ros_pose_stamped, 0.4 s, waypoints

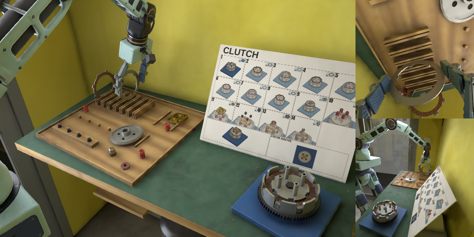R 604 288 107, -4 33 -94, -99 -14 0, 107. Base. Camera 8 -545 610, 59 60 -54, 69 -72 -6
pose: {position: {x: 0.6037, y: 0.2884, z: 0.1070}, orientation: {x: -0.744, y: 0.648, z: 0.125, w: 0.111}}
gripper: {position: 0.1071}
base: {forward: 0.0000, left: 0.0000, turn_left: 0.000}

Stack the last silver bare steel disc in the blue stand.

pose: {position: {x: 0.6017, y: 0.2177, z: 0.1270}, orientation: {x: -0.742, y: 0.666, z: 0.065, w: 0.038}}
gripper: {position: 0.1037}
base: {forward: -0.0001, left: 0.0001, turn_left: 0.000}
